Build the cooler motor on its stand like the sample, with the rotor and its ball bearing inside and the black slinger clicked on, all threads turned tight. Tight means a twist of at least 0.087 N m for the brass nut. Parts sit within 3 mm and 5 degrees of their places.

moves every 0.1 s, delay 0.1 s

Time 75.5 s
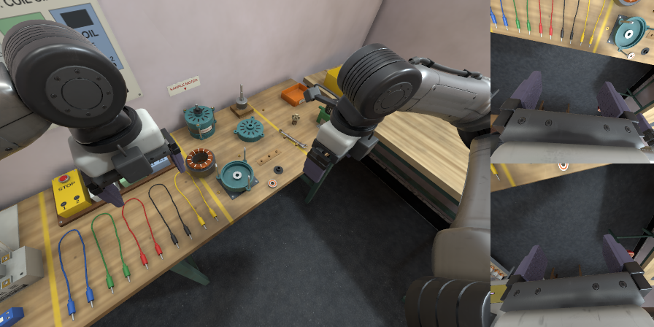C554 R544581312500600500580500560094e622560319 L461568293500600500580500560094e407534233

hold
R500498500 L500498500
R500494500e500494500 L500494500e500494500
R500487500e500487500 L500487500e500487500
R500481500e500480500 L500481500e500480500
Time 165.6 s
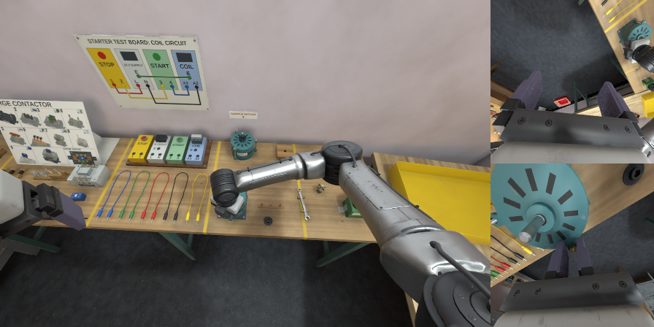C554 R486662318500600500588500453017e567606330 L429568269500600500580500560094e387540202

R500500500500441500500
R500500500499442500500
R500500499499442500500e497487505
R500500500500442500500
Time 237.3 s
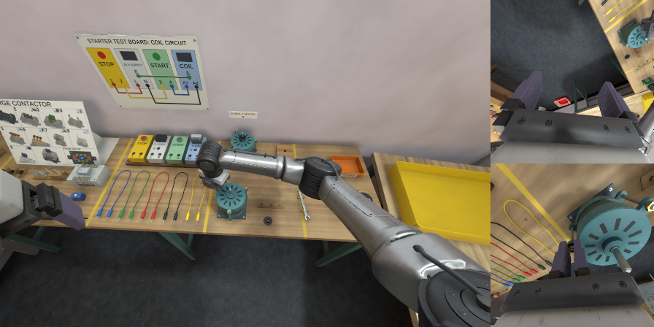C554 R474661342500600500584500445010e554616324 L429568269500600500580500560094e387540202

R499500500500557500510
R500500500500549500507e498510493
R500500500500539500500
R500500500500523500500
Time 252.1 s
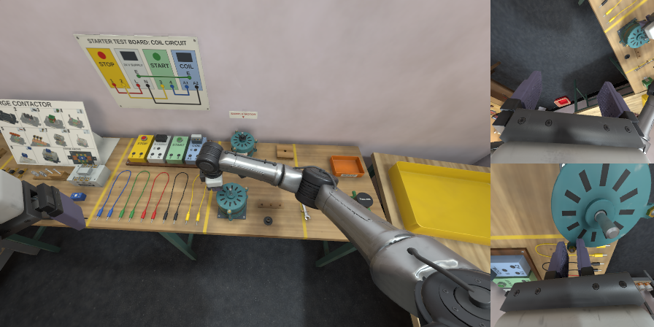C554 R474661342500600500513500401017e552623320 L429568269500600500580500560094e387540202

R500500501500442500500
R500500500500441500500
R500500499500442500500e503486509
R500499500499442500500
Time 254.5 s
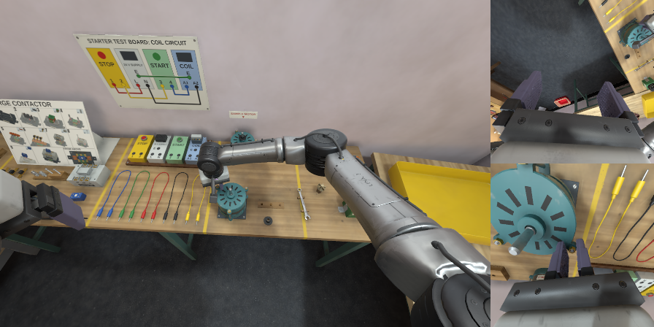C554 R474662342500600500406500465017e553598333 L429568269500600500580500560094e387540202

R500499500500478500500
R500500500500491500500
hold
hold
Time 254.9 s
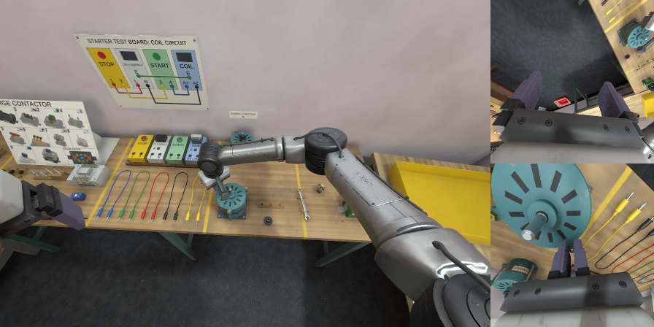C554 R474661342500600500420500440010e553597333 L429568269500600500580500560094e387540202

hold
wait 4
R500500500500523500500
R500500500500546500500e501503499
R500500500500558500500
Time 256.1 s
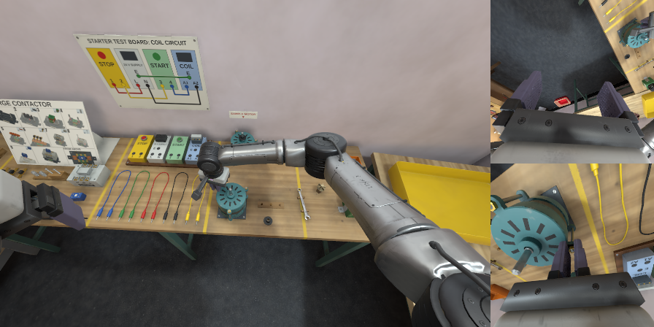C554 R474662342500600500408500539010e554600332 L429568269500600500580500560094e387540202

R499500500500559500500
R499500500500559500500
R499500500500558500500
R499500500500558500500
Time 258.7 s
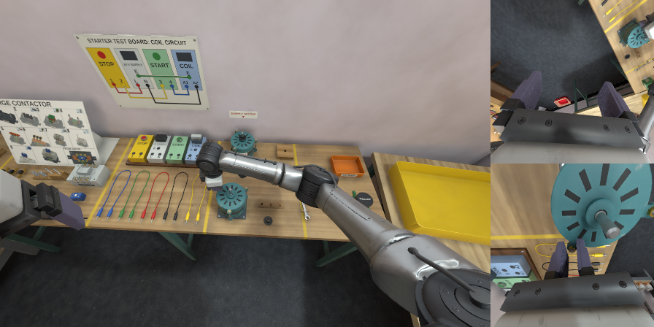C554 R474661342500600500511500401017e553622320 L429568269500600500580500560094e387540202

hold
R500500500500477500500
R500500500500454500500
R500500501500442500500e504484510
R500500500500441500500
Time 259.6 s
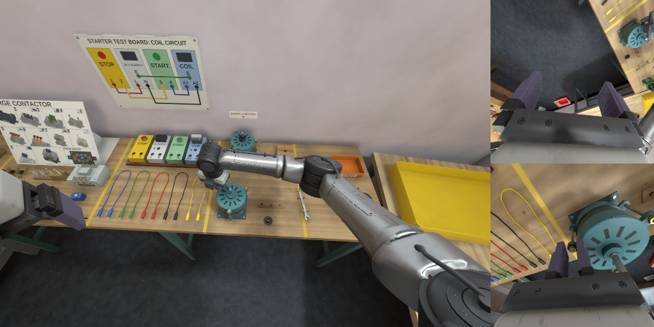C554 R474662342500600500595500468017e554615325 L429568269500600500580500560094e387540202

R500500500500441500500
R500500500500442500500
R500500500499442500500
R500500500499441500500
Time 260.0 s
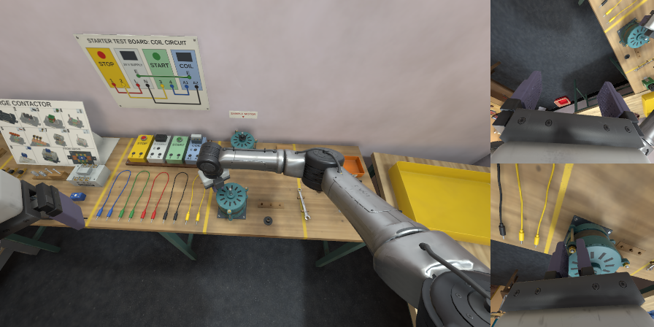C554 R474661342500600501582500557017e554610328 L429568269500600500580500560094e387540202

R500500500500441500500e500488505
R500500500500442500500
R500499500500442500500
R500500500500442500500
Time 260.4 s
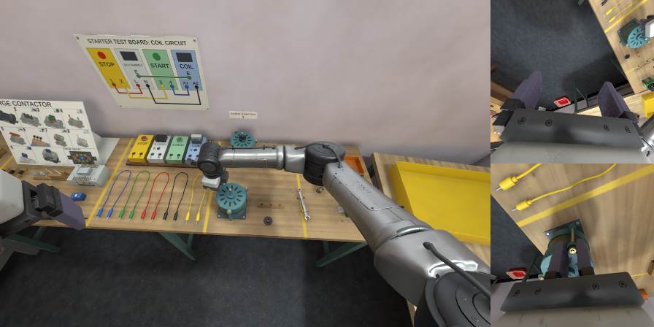C554 R474662342500600500513500599017e554606330 L429568269500600500580500560094e387540202

R500500500500441500500
R500500500500441500500e499489504
R500500500500441500500
R500499501500442501500
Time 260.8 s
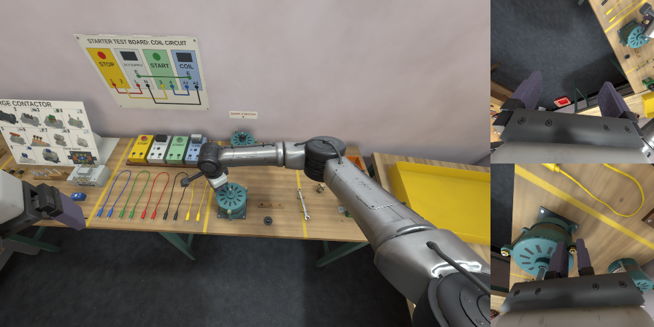C554 R474662342500600500435500576017e554603331 L429568269500600500580500560094e387540202

R500500500500442500500
R500500500500441500500
R500500499500441500500
R500500500500443500483e499491503
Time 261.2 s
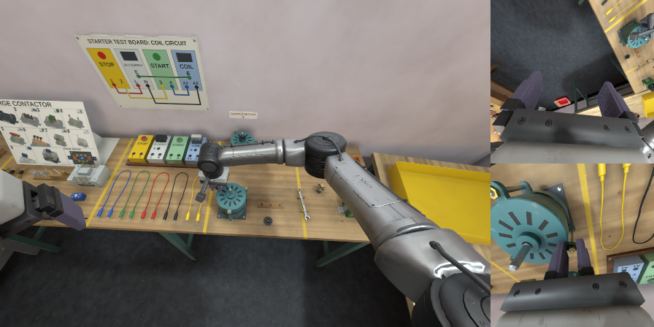C554 R474662342500600500400500503017e554600332 L429569269500600500580500560094e387540202

R500500500500451500500
R500500500500461500500
R500500500500477500500
hold
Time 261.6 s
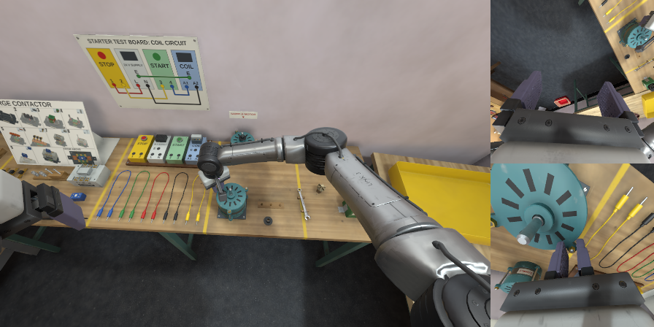C554 R474662342500600500415500447017e553597333 L429568269500600500580500560094e387540202

hold
hold
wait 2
R499500500500522500500
R499500500500544500500
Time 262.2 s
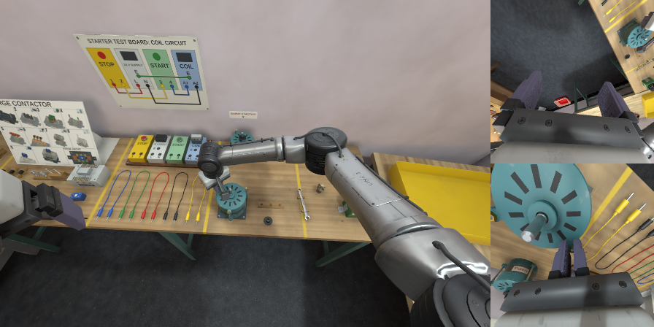C554 R474662342500600500420500441009e553597333 L429568269500600500580500560094e387540202

R499500500500555500500e501506498
R499500500500556500500
R499500500500555500500
R500500500500555500500e502506498
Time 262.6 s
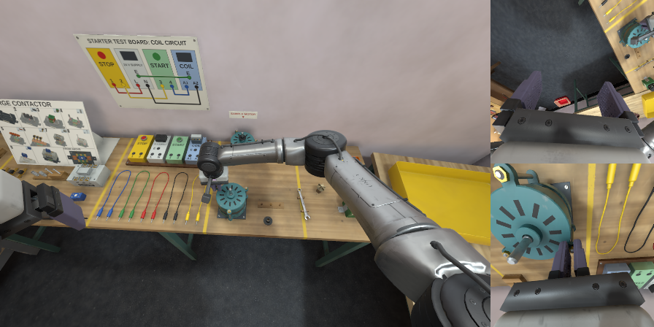C554 R474662342500600500400500495009e553599332 L429568269500600500580500560094e387540202

R500500500500556500500
R500500500500556500500
R499500500500556500500
R500500500500555500500e501506498
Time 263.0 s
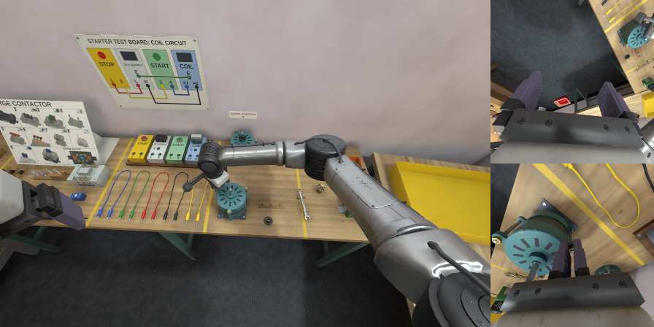C554 R474662342500600500433500575009e554602331 L429568269500600500580500560094e387540202

R500500500500555500500
R500500500500556500500
R500500500500556500500
R500500500500555500500
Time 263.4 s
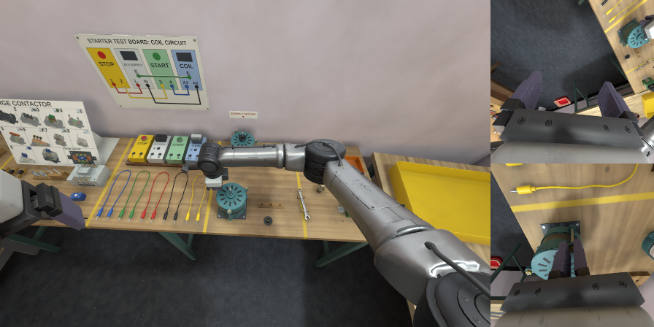C554 R474662342500600500506500600009e554605330 L429568269500600500580500560094e387540202

R500500500500555500500e500508496
R500500500500556500500
R500500500500556500500
R500500500500556500500
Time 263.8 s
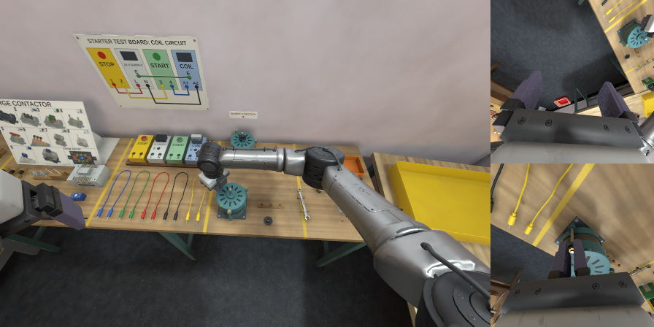C554 R474662342500600500575500566009e554609328 L429568269500600500580500560094e387540202

R500500500500555500500e499508496
R500500500500555500500
R500500500500556500500
R499500500500554500500
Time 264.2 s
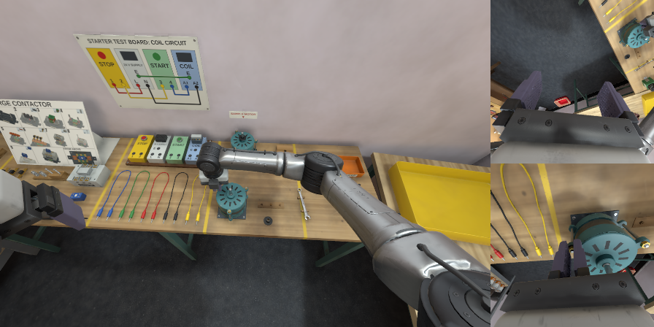C554 R474662342500600500600500494009e554613326 L429568269500600500580500560094e387540202

R499500500500546500500
R499500500500538500500e499506496
R499500500500533500500
R499500500500530500500
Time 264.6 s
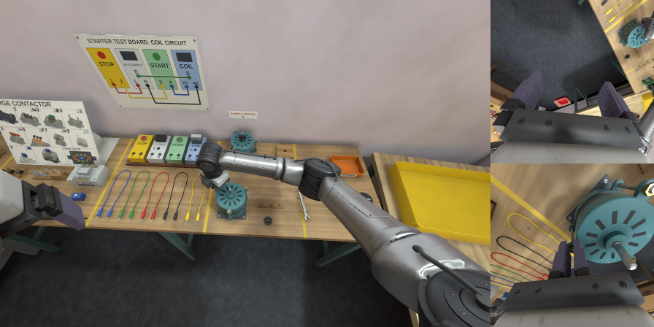C554 R474662342501600500578499438009e554617324 L429568269500600500580500560094e387540202

R499500500500528500500
R499500500500527500500
R499500500500528500500
R499500500500526500500
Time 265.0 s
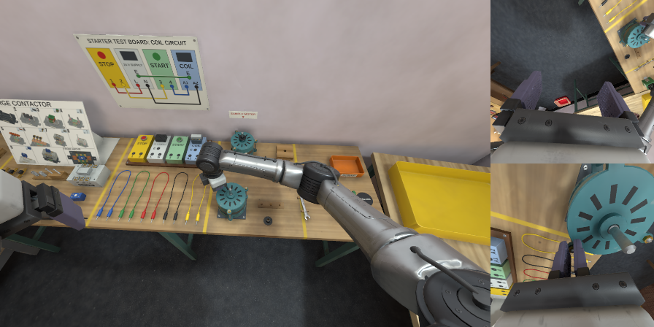C554 R474662342500600500541500409009e553620322 L429568269500600500580500560094e387540202

R499500500500517500500
hold
hold
hold
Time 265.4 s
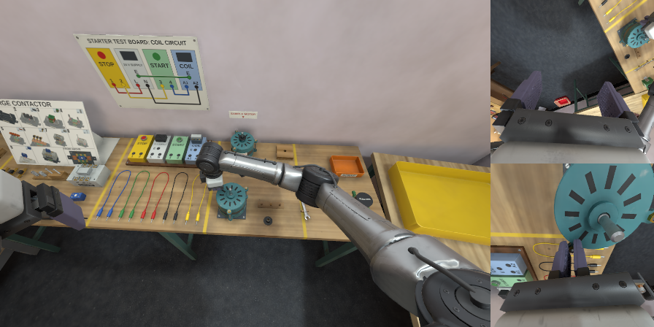C554 R474662342501600500517500401009e552622321 L429568269500600500580500560094e387540202

R499500500500500500510
R499500500500500500508
hold
hold
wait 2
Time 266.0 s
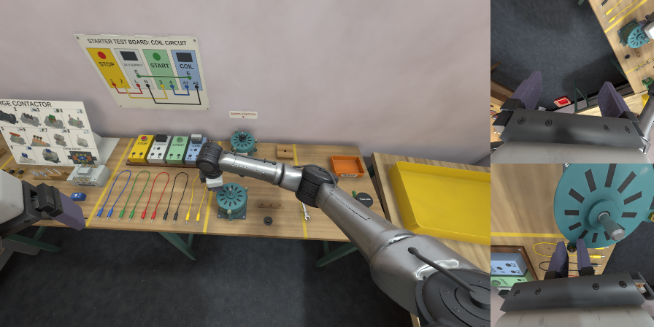C554 R474662342501600500516500401017e552622320 L429568269500600500580500560094e387540202

R501500500500488500500e503494504
R501500500500468500500
R500499501500454501500
R500500500500448500500
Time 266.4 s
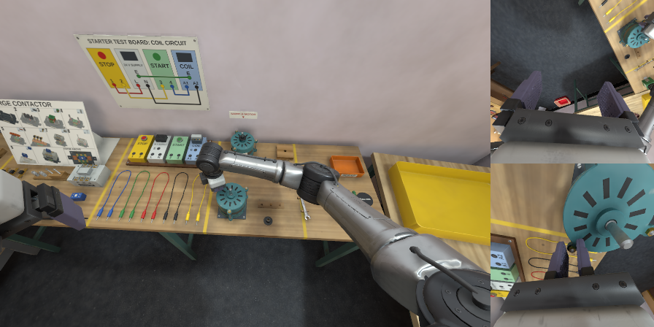C554 R474662342501600500544500410017e553620322 L429568269500600500580500560094e387540202

R500500499500447500500
R500500500500447500500e502487508
R500500501500448500500
R500499501500448500500
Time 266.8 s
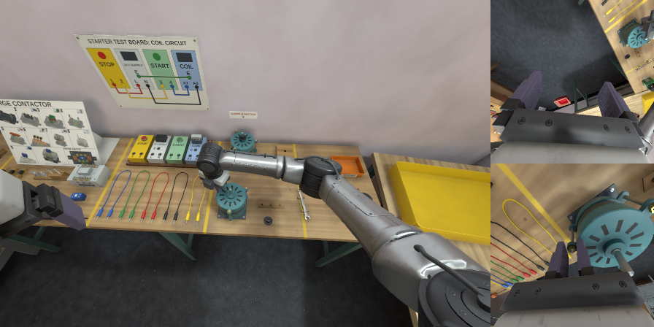C554 R474662342500600500593500464017e554616325 L429569269500600500580500560094e387540202

R500500499499447500500
R500500499500447500500
R500500500500452500500e501489506
R500499501500460500500
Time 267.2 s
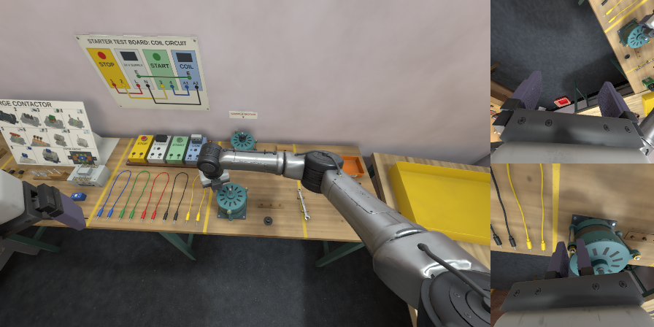C554 R474662342500600500593500536017e554612327 L429569269500600500580500560094e387540202

R500500501500473500500
R500500500500487500500
hold
hold
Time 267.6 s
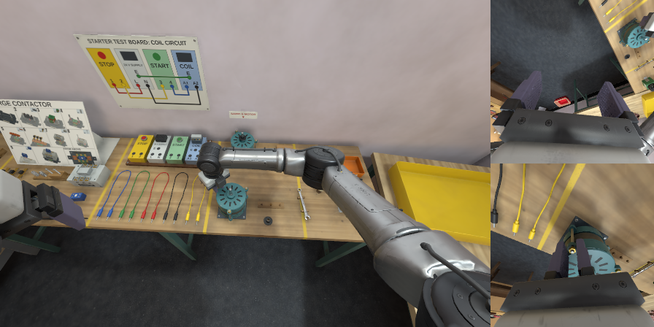C554 R474662342500600500577500564017e554609328 L429568269500600500580500560094e387540202

R500500500500500500483
hold
hold
hold
hold
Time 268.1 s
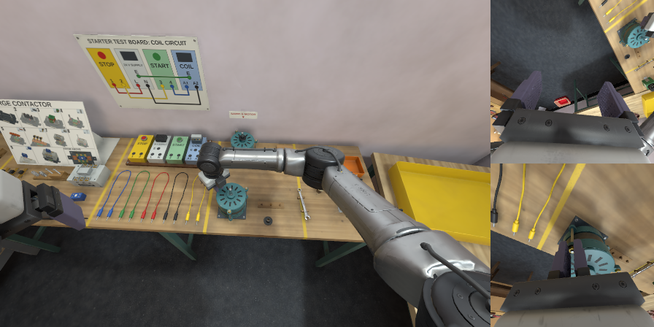C554 R474662342500600500577500564010e555609328 L429568269500600500580500560094e387540202

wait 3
R500500500500509500500
R500500500500517500500
R500500500500521500500
R500500500500519500500
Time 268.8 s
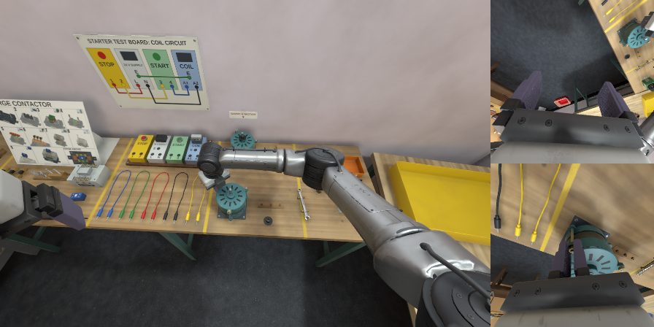C554 R474662342500600500584500555009e555610328 L429568269500600500580500560094e387540202

R500500500500513500500
hold
hold
hold
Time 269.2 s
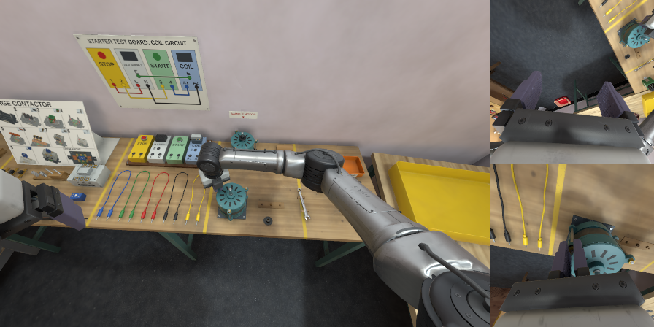C554 R474662342500600500592500538009e554611327 L429568269500600500580500560094e387540202

R500500500500508500500
R500500500500516500500
R500500500500521500500
R500500500500520500500
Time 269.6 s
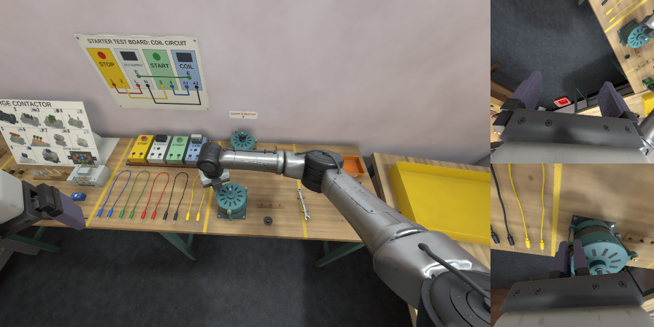C554 R474662342500600500596500528009e554611327 L429568269500600500580500560094e387540202

R500500500500513500500
hold
hold
R500500500500508500500e500499501
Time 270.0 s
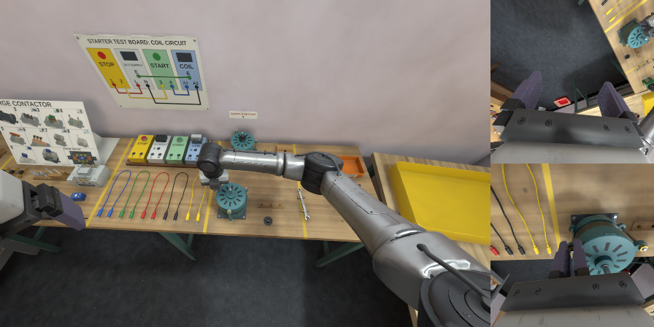C554 R474662342500600500600500510009e554613326 L429568269500600500580500560094e387540202

R500500500500517500500
R500500500500521500500
R499500500500520500500
R499500500500513500500
